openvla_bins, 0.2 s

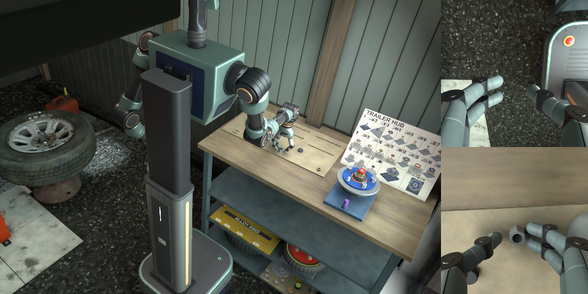R 320 8 1891, -6 78 62, -81 -40 43, 31, tips 0 -25 145, 12 23 146, -12 23 147. L -363 150 1993, -16 74 66, 72 54 -43, 30, tips 0 24 145, 12 -23 147, -12 -23 147. Base. Camera 2028, 6 -78 -62

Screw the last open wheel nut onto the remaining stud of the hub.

128 128 128 128 128 128 44 128 132 128 128 125 128 128 124 128 128 128 128 128 128 128 60 128 128 128 128 128 128 128 128 128 128 128 128
